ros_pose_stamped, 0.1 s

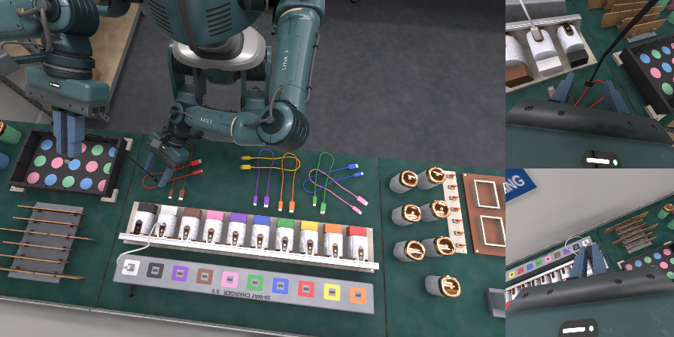R 459 -143 401, 75 -16 -65, -22 -98 0, 11. L 398 -122 74, 65 -44 -62, -57 -82 -1, 55. Base. Camera 616 192 825, -34 -4 -94, -11 99 -1
right_pose: {position: {x: 0.4592, y: -0.1430, z: 0.4014}, orientation: {x: 0.902, y: -0.099, z: 0.418, w: 0.044}}
right_gripper: {position: 0.0108}
left_pose: {position: {x: 0.3977, y: -0.1225, z: 0.0742}, orientation: {x: 0.858, y: -0.269, z: 0.418, w: 0.127}}
left_gripper: {position: 0.0547}
base: {forward: 0.0000, left: 0.0000, turn_left: 0.000}

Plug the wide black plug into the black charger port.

right_pose: {position: {x: 0.4592, y: -0.1430, z: 0.4015}, orientation: {x: 0.902, y: -0.099, z: 0.418, w: 0.044}}
right_gripper: {position: 0.0000}
left_pose: {position: {x: 0.4001, y: -0.1237, z: 0.0734}, orientation: {x: 0.857, y: -0.273, z: 0.418, w: 0.129}}
left_gripper: {position: 0.0148}
base: {forward: -0.0001, left: 0.0000, turn_left: 0.000}
